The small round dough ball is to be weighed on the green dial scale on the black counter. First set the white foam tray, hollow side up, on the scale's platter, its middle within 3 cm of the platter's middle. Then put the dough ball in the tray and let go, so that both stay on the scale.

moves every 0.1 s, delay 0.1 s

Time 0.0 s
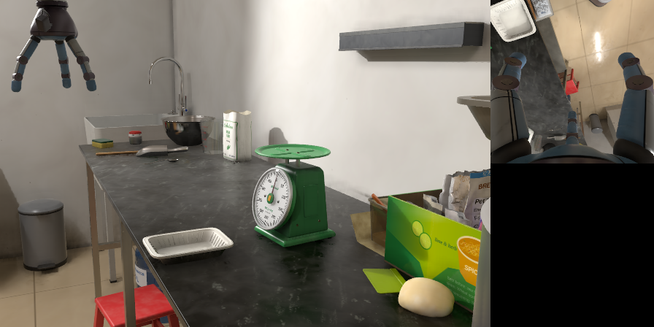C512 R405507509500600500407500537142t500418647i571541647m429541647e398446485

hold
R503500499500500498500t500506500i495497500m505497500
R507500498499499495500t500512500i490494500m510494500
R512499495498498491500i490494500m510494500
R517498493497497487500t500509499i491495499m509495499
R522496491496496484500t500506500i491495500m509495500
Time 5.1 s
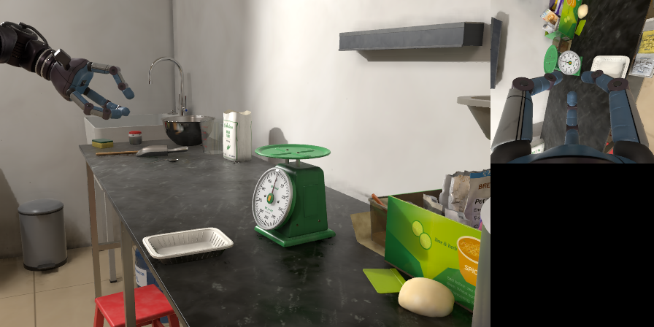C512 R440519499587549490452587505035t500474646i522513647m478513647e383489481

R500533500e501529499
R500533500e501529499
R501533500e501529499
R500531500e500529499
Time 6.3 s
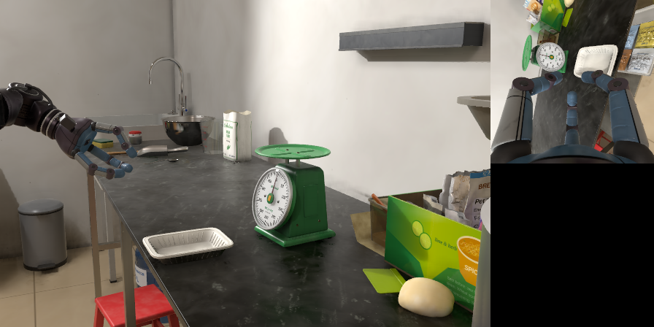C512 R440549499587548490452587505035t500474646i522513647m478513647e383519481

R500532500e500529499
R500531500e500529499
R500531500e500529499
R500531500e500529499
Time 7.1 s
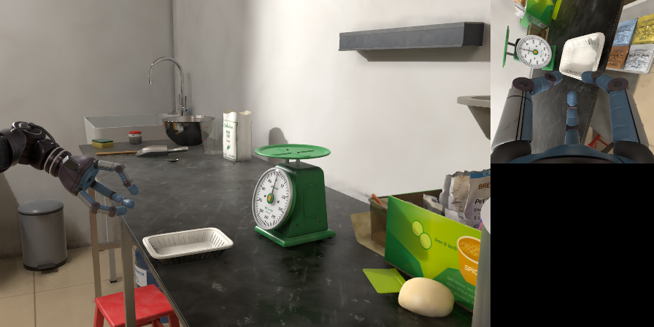C512 R440568499587548490453588505035t500474646i522513647m478513647e382539481

R500513500e500514499
R500508500e500508499
hold
R500502500
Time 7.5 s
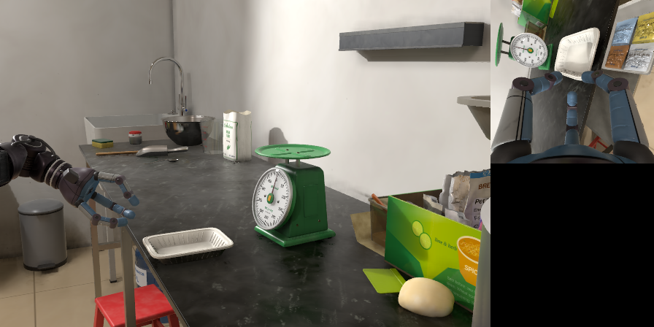C512 R440574499588547489454588505035t500474646i522513647m478513647e382545481

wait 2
R500501500
R500506500e500506499
R500514500e500514499
R500522500e500522499
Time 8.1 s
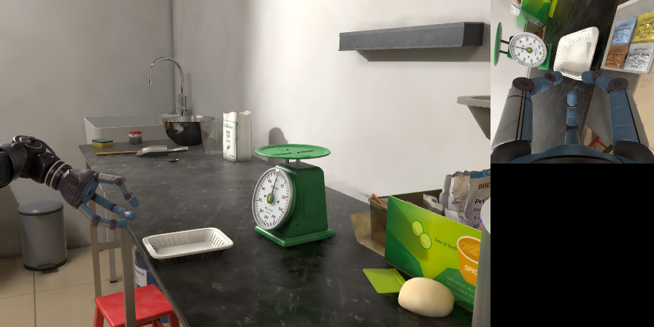C512 R440574499588547489453588505035t500474646i522513647m478513647e382545481

R500522500e500522499
R500516500e500516499
hold
hold
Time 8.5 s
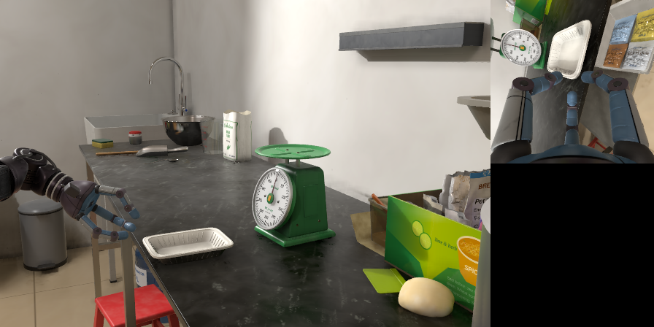C512 R440581499588547489454588505035t500474646i522513647m478513647e382552481

hold
R501501500501500501500
R505506500501500503500
R510512499501500507500
R515517499501500510500
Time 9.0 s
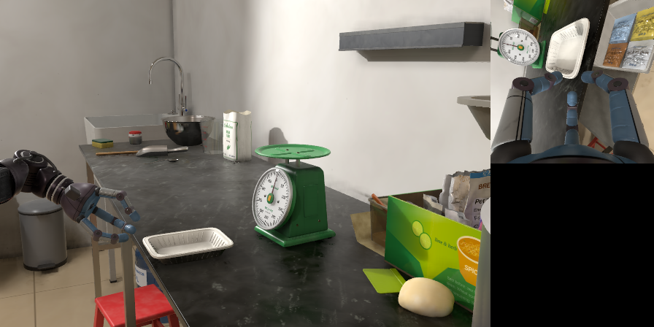C512 R440582499587548490453588506035t500474646i522513647m478513647e383553481

R519519498501500511500
R520515498501500509500
R520509498
R517504498
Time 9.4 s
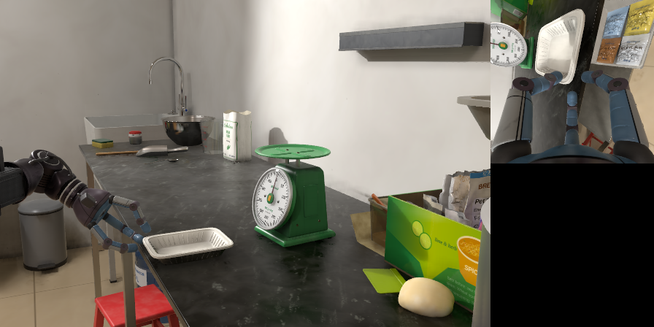C512 R445588498582557490443582507035t500474646i522513647m478513647e390553480

R513501498
R509500499
hold
hold
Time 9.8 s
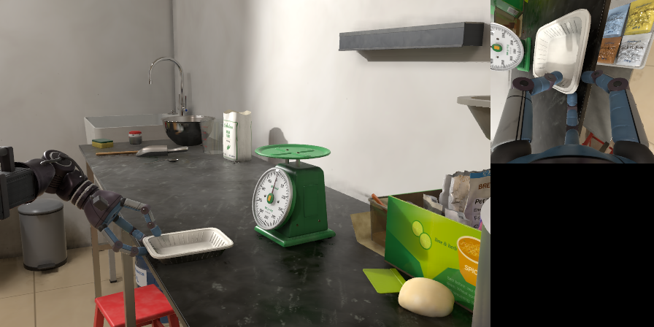C512 R450589498580559490442581507035t500474646i522513647m478513647e395553479

R500500500
hold
hold
Rt500505500i495497500m505497500
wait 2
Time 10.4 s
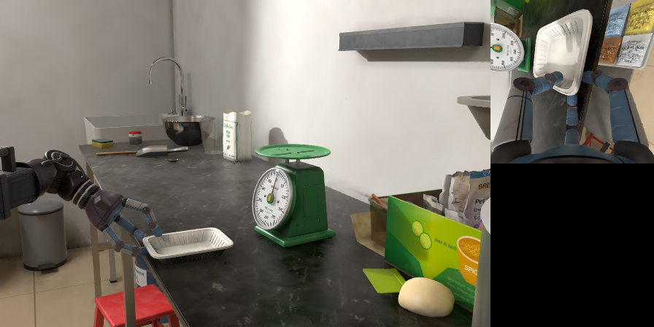C512 R451589498580559491442581507034t500475646i521512647m479512647e395553479

Rt500505500i495497500m505497500
Rt500505500i495497500m505497500
Ri495497500m505497500
Rt500505500i495497500m505497500
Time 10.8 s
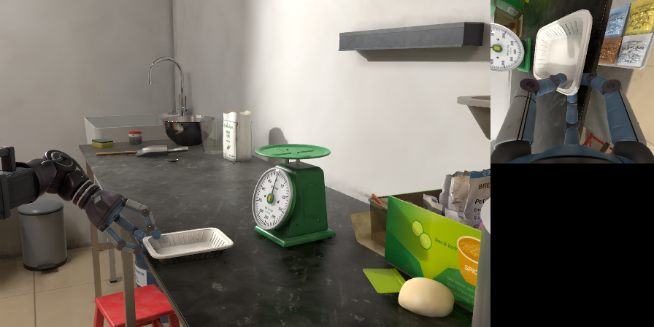C512 R451589498580559491442581507018t500482646i514508647m486508647e395553479

Rt500505500i495497500m505497500
Ri495497500m505497500
Rt500505500i495497499m505497499
Rt500505500i495497499m505497499
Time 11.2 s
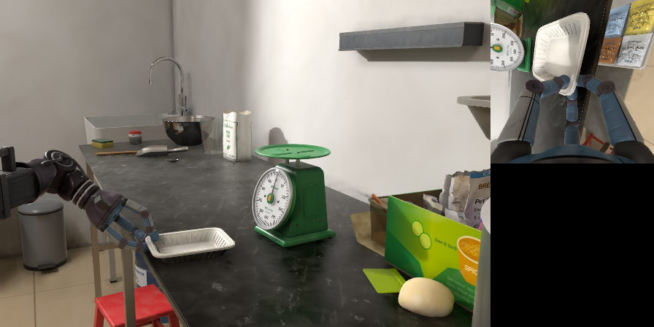C512 R451589498580559491442581507007t500487647i509505647m491505647e395553479

Rt500501500i498499499m502499499
Rt500503498i495497497m505497497
Rt500506496i491494494m509494494
Rt500508495i491494494m510494494
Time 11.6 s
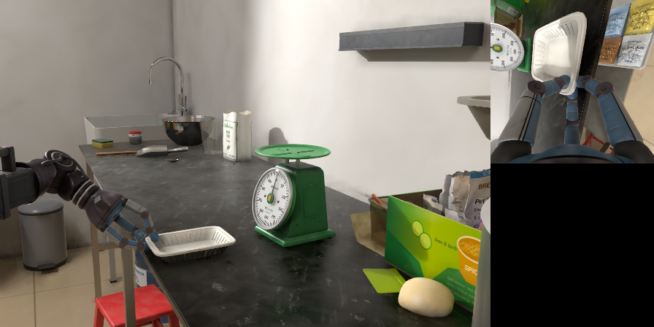C512 R451589498580559491442581507004t500488647i507505647m492505647e395553479

Ri491494495
hold
Rt500507497
hold
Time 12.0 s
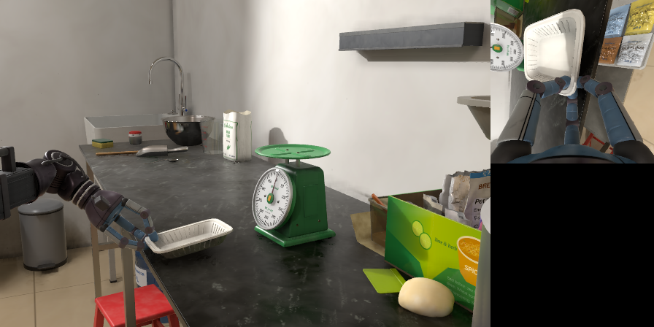C512 R451589498580559491442581507001t500489646i506504646m493504646e395553479

hold
R500499500
R500495500e500495499
R500490500e500489499
R500483500e500482499
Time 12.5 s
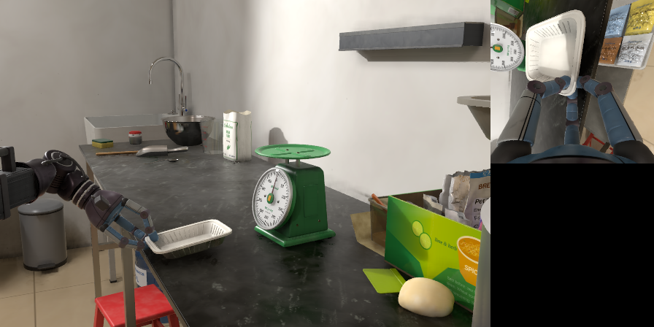C512 R451589498581559490442581507001t500489646i506504646m493504646e395553479

R500477500e500478499
R500471500e499474499
R500465500e498472499
R500465500e498471499
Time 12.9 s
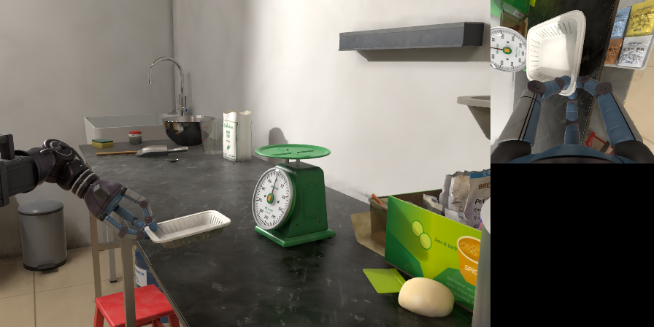C512 R451583498580559490442581507001t500490646i506504646m493504646e395546479

R500466500e498471499
R500468500e499471499
R500469500e500471499
R500468500e499471499
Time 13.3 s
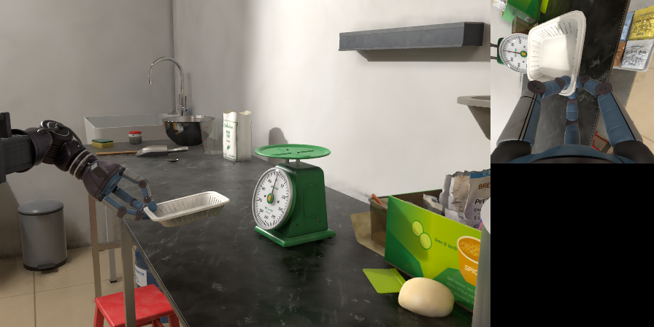C512 R451572498581557490443582507001t500490646i506504646m493504646e394536479

R500468500e500471499
R500468500e500471499
R500469500e500471499
R500468500e500471499
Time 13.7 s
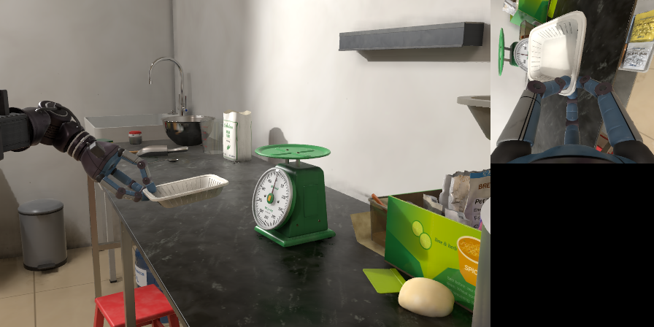C512 R451561498581557490443582507001t500490646i506504646m493504646e394526480

R500468500e500471499
R500468500e500471499
R500468500e500471499
R500468500i492494495m508494495e500471499
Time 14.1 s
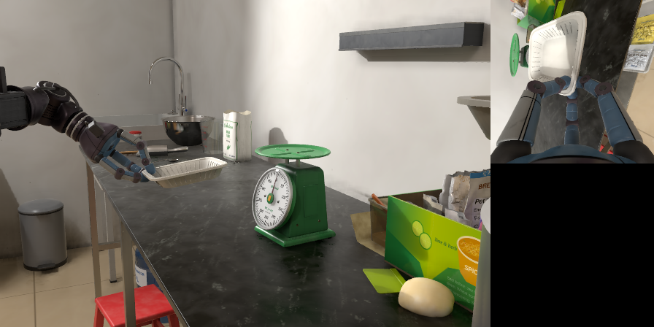C512 R451551498581557490443582507001t500490646i506504646m493504646e394516480

R500468500e500471499
R500468500e500471499
R500471500e501471499
R501475500e502471499
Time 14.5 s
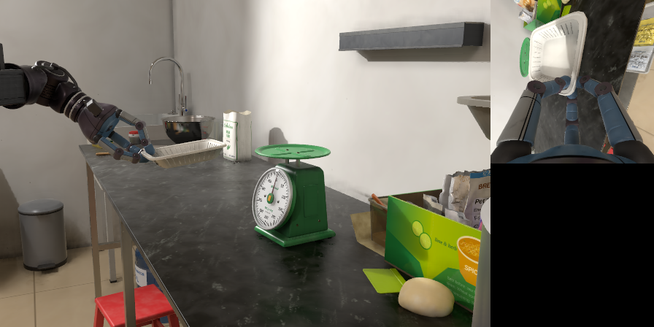C512 R451541498581557490443582507001t500490646i506504646m493504646e394506479

R501481500e502478499
R500489500e501487499
hold
hold
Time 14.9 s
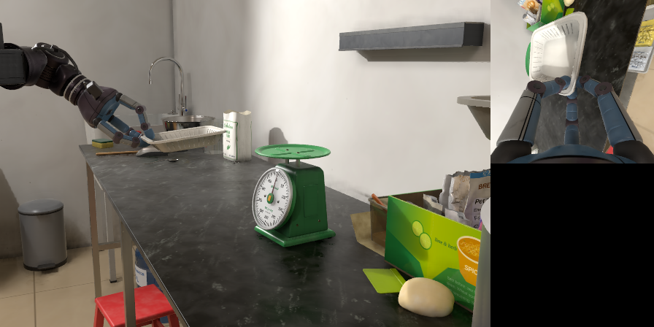C512 R451534498580559490442581507001t500490646i506503646m493504646e395498479

R500500500
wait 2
R508499503500498500500
R517498505500495499500
R530497509500492498500
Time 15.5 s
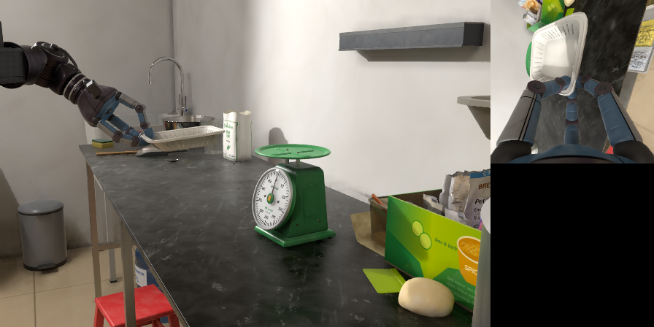C512 R451534498580559491442581507001t500490646i506503646m493503646e395498479

R540496512500489498500
R551495515500486497500t500508496i493494496
R558495517501483497500
R563495518501480497500i497494497m504495497
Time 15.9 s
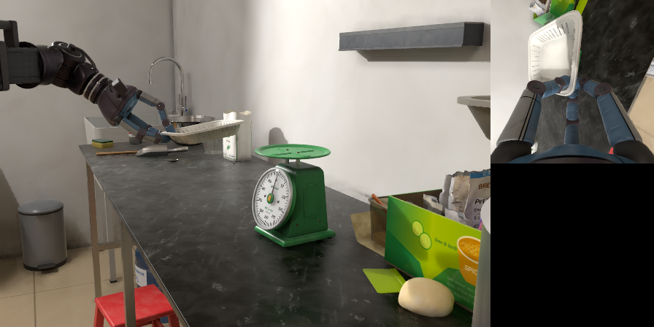C512 R463533502582557500443582500000t500489646i504504645m496503645e404498478

R565496517501479498500
R565497515500478498500m502495498
R565498512500477499500
R562499509500477500500
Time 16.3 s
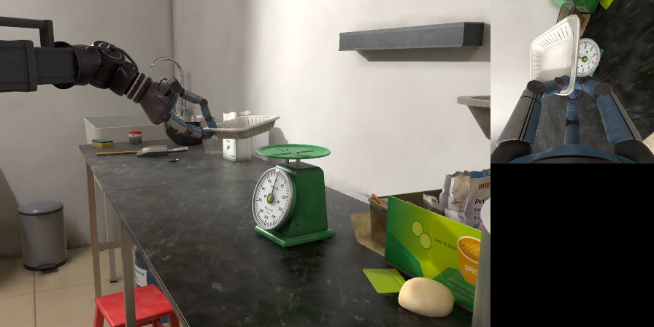C512 R485532508581555519446583488000t500489646i504503645m497503645e423498474

R558502505500478501500t500509495i498493497m501494498
R547506502499482504500
R534511500497486506500
R519514499496492508500t500507497i500496499m499497500
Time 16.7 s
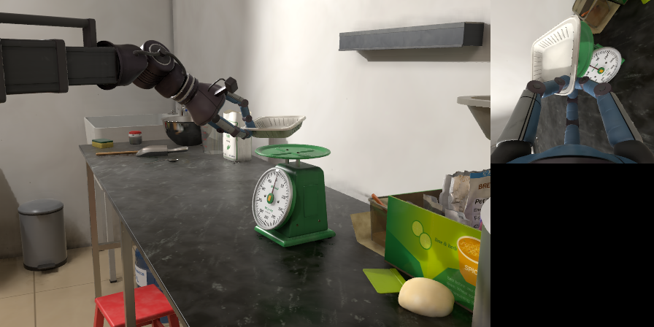C512 R504533510573557538450582474000t500489646i505503645m496503645e444498467

R508514500495496508500
R502512500496499507500
R500509500496500505500t500508496i498496498m501497499
R500507499497500504500
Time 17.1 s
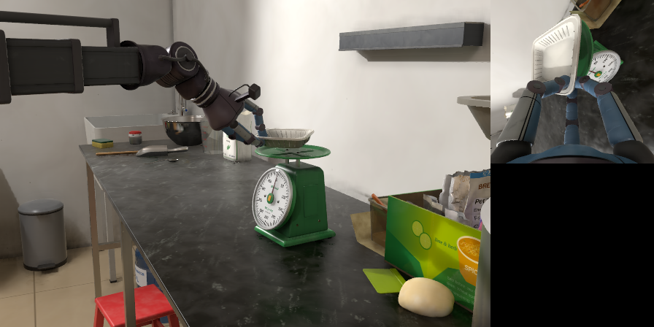C512 R509537510565564541445577467000t500489647i506503646m495503646e452498467

R500505500498500503500
hold
R500502500
hold
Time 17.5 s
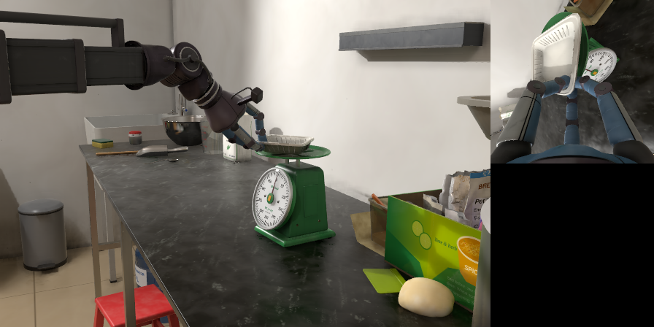C512 R509539510563567539442574465000t500489647i506503646m495503646e454498468

hold
hold
hold
hold
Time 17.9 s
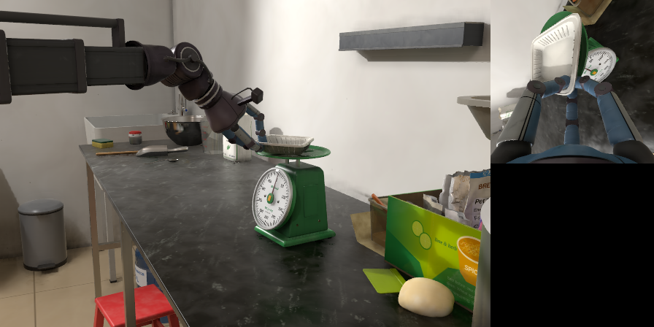C512 R509540510562568539442573465000t500489646i506503646m495503646e454498468

Rt500504498i499498499m501498499
Rt500499500i499500500m501500500
Ri501500500m499500500
Rt500498500i502501500m498501500
Rt500498500i503501500m497501500
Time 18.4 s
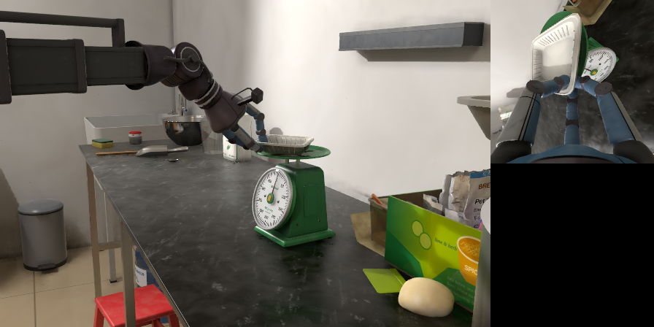C512 R509540510562568539442573465001t500487647i506503646m494503646e454498468

Rt500498500i503501500m497502500
Rt500492499i509505500m491505500
Rt500487500i513508501m486508501
Rt500487500i514509501m485509501
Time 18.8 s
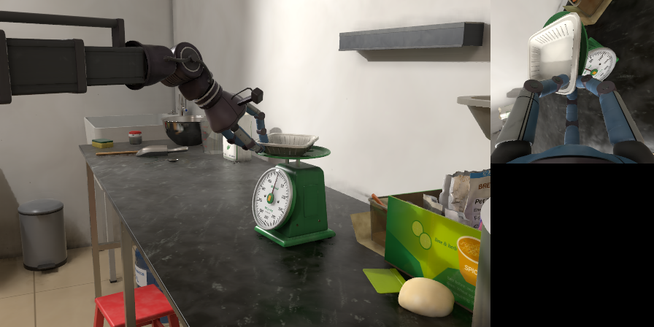C512 R508540510562568539442573465009t500484647i510505646m491505646e454498468

Rt500492501
Rt500497500i506504500
hold
hold
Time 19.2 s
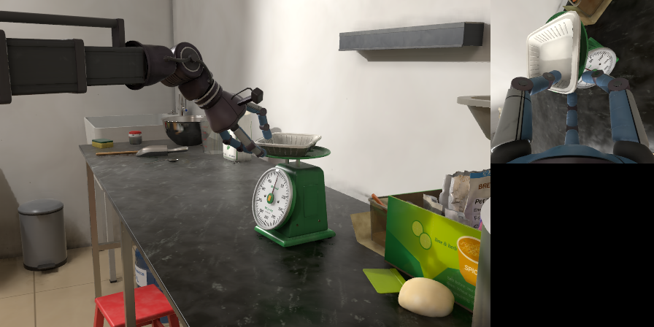C512 R509540510562568539442573465038t500472647i523513647m477513647e454498468

hold
R497500498
R492500495
R485498490500499499500
R477496486501499498500
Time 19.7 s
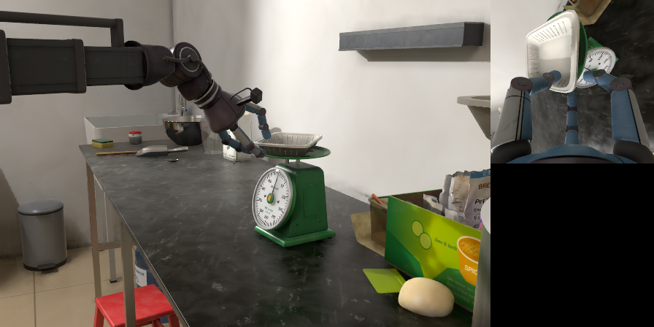C512 R508540510562568539442573465040t500472647i524514647m476514647e453498467

R474494483501500497500
R473494483502500497500
R479495487502500497500
R488497492
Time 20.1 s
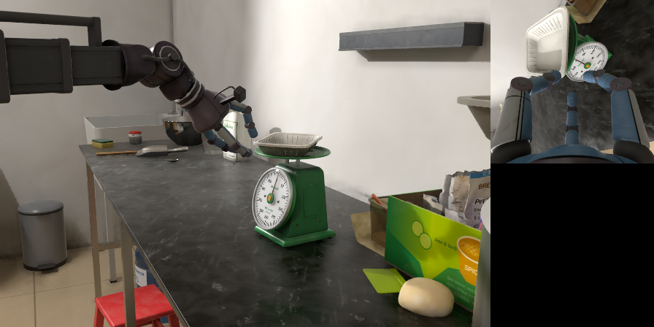C512 R500538505564566540444575465040t500472647i524514647m476514647e444497461

hold
hold
hold
R508499494500501500500t500495500i505502500m495503500
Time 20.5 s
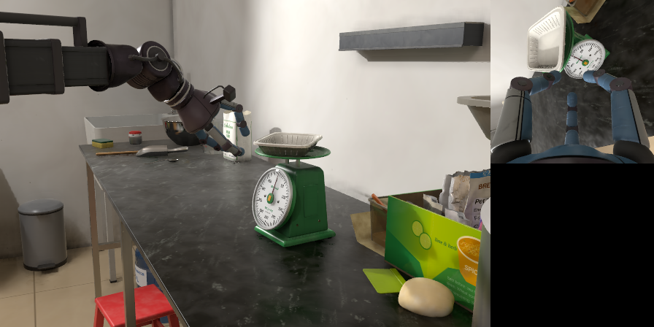C512 R497537503565564541446577466040t500472647i524514647m476514647e441498458

R517498488500503499500t500489500i510505500m490505500
R529496479501505498500t500484500i514508500m486508500
R538495472501506498500t500482500i516509500m484509500
R545494465501507497500t500482500i516510500m484510500
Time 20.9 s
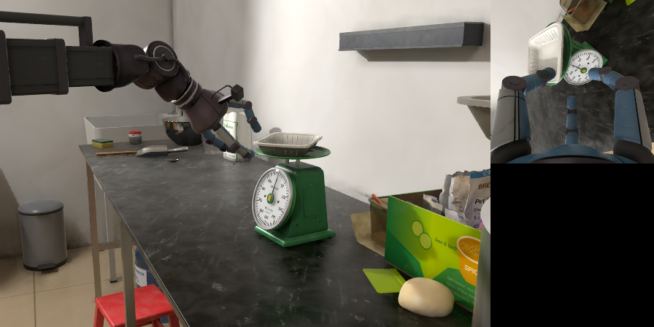C512 R503536498567563539446578469064t500459647i534520647m466520647e444498457

R548494460501507497500t500482500i517510500m483510500
R549494457502508496500t500487500
R549494455502508496500
R548493453502508496500
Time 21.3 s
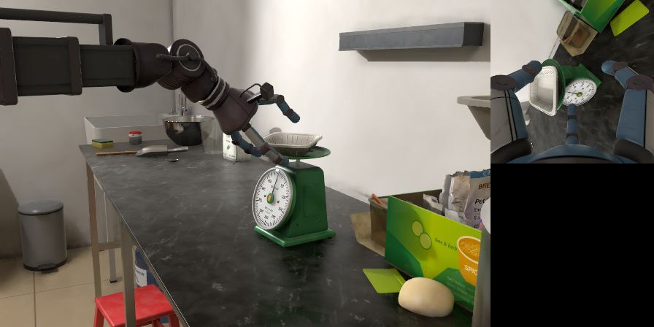C512 R517535487572560535446580473101t500441647i551529647m449529647e454498448

R546493451501508496500
R544492450501508496500
R543492449501509496500
R542492448501509496500
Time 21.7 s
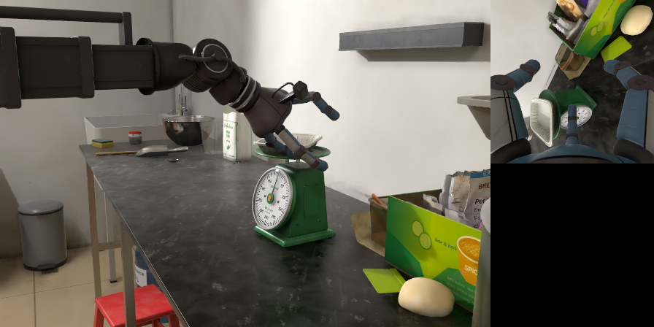C512 R534532468578556529448583481107t500438647i553531647m447531647e465498438

R540493446501508496500
R537493446501508497500
R534493447501508497500
R529494454501507497500
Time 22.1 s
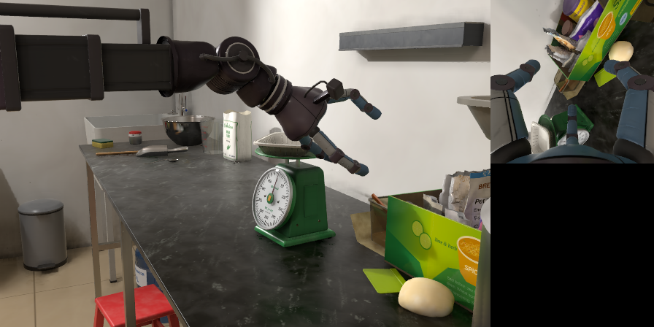C512 R548530449583552522450585487107t500438647i553531647m447531647e474498426

R523495461500506497500
R517496470500504497500
R513497477500503498500
R508498485
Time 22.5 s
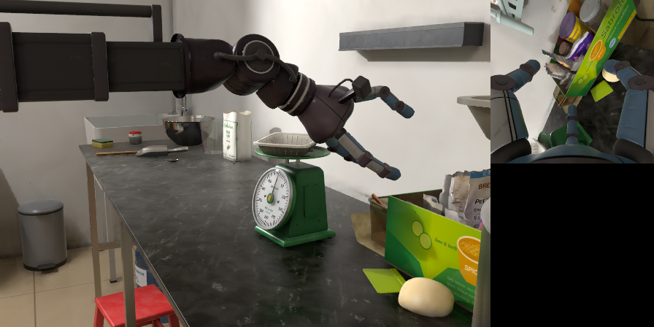C512 R555528436585550517451587490107t500438647i553531647m447531647e479497417

hold
hold
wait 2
R500503500e500503501
R500508500e500508501
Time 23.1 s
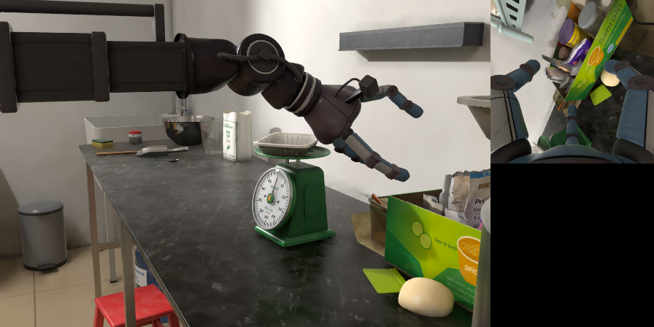C512 R557528434586549516452587491107t500438647i553531647m447531647e481497414

R500514500e500515501
R500521500e500520501
R500527500e500525501
R500532500e501528501
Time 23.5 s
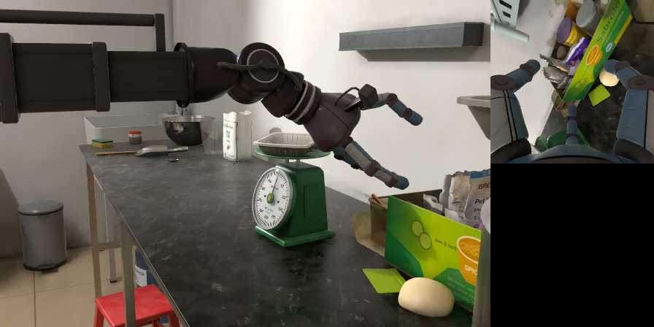C512 R557531434586549516452587491107t500438647i553531647m447531647e481501414

R500536500e502529501
R500534500e502529501
R500533500e501529501
R500531500e500529501
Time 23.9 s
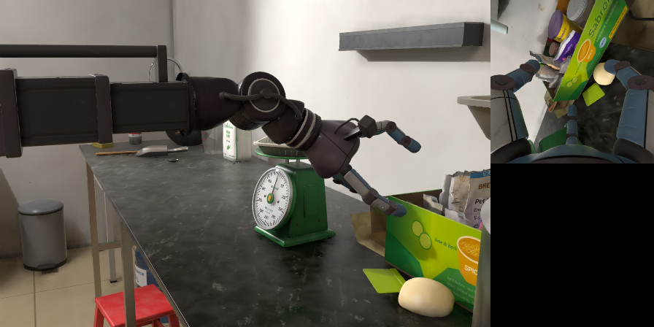C512 R557542434585551516450586491107t500438647i553531647m447531647e481511415

R500531500e500529501
R500532500e500529501
R500532500e500529501
R500532500e500529501
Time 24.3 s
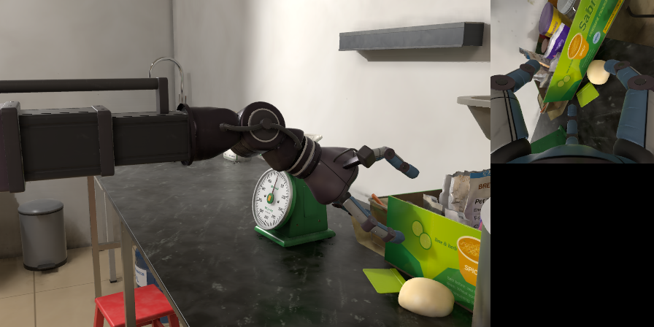C512 R557552434585550516450586491107t500438647i553531647m447531647e481521415

R500532500e501529501
R500531500e500529501
R500531500e500529501
R500532500e500529501
